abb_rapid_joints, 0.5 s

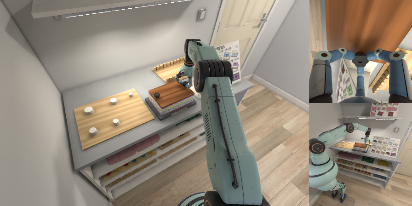R joints 29 60 42 2 74 -18, 602 -332 973, 0 -1 -100, 98 -20 0, 26, tips 0 -22 132, 18 11 132, -17 10 132. Torso joints 308. Base. Head -27 46. Camera 42 173 1561, 62 -31 -72, -45 -89 0
MoveAbsJ [28.5,59.6,41.7,2.3,73.6,-17.7], vmax, fine, tool0;
g_MoveTo 25.9;
Set_thumb [0.0,-21.8,131.6];
Set_index [17.9,11.5,131.8];
Set_middle [-17.3,9.7,132.4];
Set_torso [307.6];
Set_base [0.0,0.0,0.0];
Set_head [-26.9,46.2];

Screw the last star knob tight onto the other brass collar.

MoveAbsJ [28.5,59.1,42.6,2.5,73.1,43.1], vmax, fine, tool0;
g_MoveTo 10.9;
Set_thumb [0.0,-15.7,128.1];
Set_index [9.6,6.2,126.6];
Set_middle [-6.7,3.6,125.4];
Set_base [0.2,-0.2,0.0];
Set_head [-26.9,46.3];
